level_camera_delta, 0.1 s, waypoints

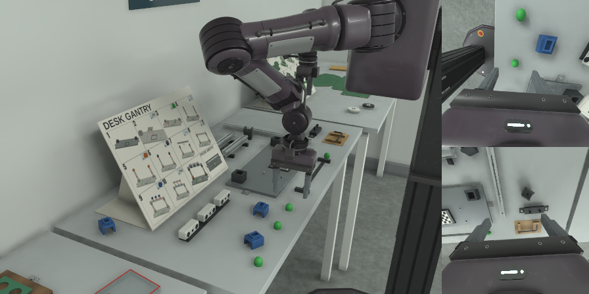R 327 449 1592, 0 100 -1, 46 0 89, 110. L 202 562 1040, 0 100 0, -92 0 40, 72. Base. Camera 1399, 1 39 92, 100 -2 0

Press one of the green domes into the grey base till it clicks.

R500501501500500500500 L500506492500506500500 B500500500
